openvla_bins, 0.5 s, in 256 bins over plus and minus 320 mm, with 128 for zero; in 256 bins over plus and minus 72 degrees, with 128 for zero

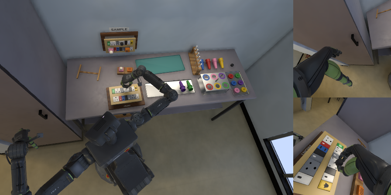R -163 -97 1422, -11 41 91, -99 8 -15, 20, tips 15 30 124, 24 66 125, 6 63 125, -10 42 56, -22 42 51. L -665 241 995, -11 42 90, 63 73 -27, 96, tips 15 12 123, 21 -106 124, 4 -106 125, -13 -107 122, -28 -104 102. Base. Camera 1377, 11 -42 -90

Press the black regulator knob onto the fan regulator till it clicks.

126 131 131 128 127 126 14 128 128 128 128 128 128 128 128 128 128 128 128 128 128 128 128 128 128 128 128 128 255 128 128 128 128 128 128 128 128 128 128 128 128 128 128 128 128 128 128
